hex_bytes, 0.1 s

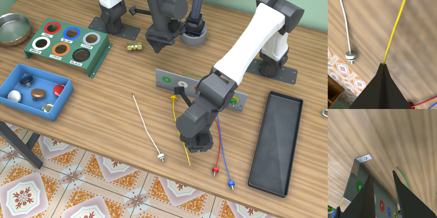R -22 809 706, 21 95 -23, 56 8 82, 30. L 48 863 402, -25 94 -23, 93 30 21, 2. Camera 911, -1 87 50, 100 1 0

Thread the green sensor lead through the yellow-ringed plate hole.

80080080080080080097E7C48498727D6809805C0E
